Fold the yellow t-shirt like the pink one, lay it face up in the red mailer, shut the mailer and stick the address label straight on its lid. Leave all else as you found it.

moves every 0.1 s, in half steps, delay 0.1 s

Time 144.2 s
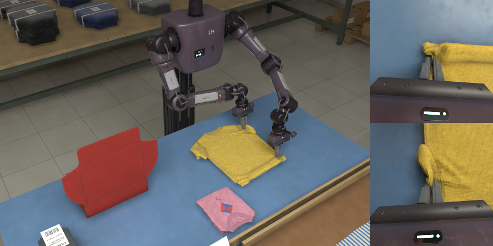C536 R582832687514595472416496446004e490775672 L616833629506598479416494446004e614750718

L496500502500500500500
hold
hold
hold
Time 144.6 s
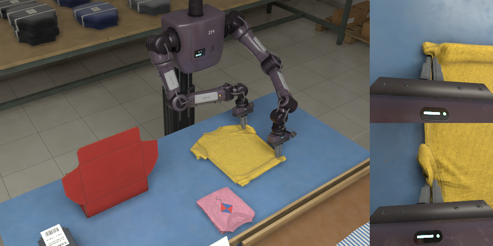C536 R582832687514595472416496446004e490775672 L616833629507598479416494446002e614750717

hold
R494484498503500495500 L496490499503500495500
R489470495505500492500 L492480497504500491500
R484468492507500490500 L487474494503500488500
R482470491505500489500 L485476493504500486500
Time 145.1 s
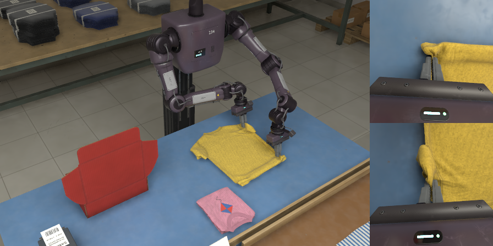C536 R581828687518595475416501446004e487775670 L616830628511598481416499446002e614750716

R483474489505500489500 L487478494504500486500
R480480490507500490500 L487482494505500489500
R479482489508500488500 L484486492506500487500
R477484488510500485500 L482486491505500484500
